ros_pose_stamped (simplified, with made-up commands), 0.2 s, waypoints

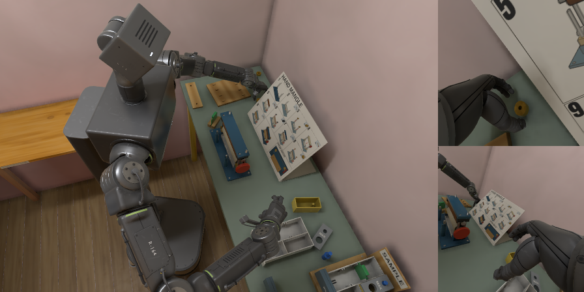R 483 -119 1093, -10 42 -90, 56 77 29, 67, tips 13 0 105, 20 79 106, 5 79 106, -8 34 55, -18 33 50. L 459 593 890, 0 0 -100, -81 -58 0, 53, tips 12 -7 104, 20 -72 106, 5 -72 105, -8 -34 55, -18 -32 50. Base. Camera 324 -517 2050, -3 55 -83, 99 11 3
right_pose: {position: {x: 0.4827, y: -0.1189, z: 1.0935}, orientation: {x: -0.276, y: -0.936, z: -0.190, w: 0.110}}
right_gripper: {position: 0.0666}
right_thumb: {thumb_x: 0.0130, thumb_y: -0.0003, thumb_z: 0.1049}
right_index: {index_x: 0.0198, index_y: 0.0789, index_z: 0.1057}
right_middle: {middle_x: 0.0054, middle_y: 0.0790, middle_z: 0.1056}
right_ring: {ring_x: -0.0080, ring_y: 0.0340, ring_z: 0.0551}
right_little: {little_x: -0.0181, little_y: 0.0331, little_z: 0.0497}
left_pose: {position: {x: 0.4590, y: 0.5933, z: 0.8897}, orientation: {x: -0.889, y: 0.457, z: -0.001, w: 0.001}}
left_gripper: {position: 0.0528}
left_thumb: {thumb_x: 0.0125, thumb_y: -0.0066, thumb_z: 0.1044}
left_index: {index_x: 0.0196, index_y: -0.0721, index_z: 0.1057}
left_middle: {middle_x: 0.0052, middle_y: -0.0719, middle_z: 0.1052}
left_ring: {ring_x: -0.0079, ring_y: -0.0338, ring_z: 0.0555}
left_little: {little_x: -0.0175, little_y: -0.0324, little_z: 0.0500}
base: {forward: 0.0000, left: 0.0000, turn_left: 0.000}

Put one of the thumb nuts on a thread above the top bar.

right_gripper: {position: 0.0671}
right_index: {index_x: 0.0198, index_y: 0.0791, index_z: 0.1057}
right_middle: {middle_x: 0.0054, middle_y: 0.0791, middle_z: 0.1056}
right_ring: {ring_x: -0.0080, ring_y: 0.0340, ring_z: 0.0550}
right_little: {little_x: -0.0179, little_y: 0.0332, little_z: 0.0495}
left_pose: {position: {x: 0.4596, y: 0.5921, z: 0.8716}, orientation: {x: -0.889, y: 0.457, z: -0.001, w: 0.001}}
left_gripper: {position: 0.0435}
left_thumb: {thumb_x: 0.0124, thumb_y: -0.0119, thumb_z: 0.1043}
left_index: {index_x: 0.0196, index_y: -0.0681, index_z: 0.1057}
left_middle: {middle_x: 0.0052, middle_y: -0.0675, middle_z: 0.1052}
left_ring: {ring_x: -0.0079, ring_y: -0.0337, ring_z: 0.0554}
left_little: {little_x: -0.0173, little_y: -0.0324, little_z: 0.0499}
base: {forward: -0.0001, left: -0.0003, turn_left: 0.000}
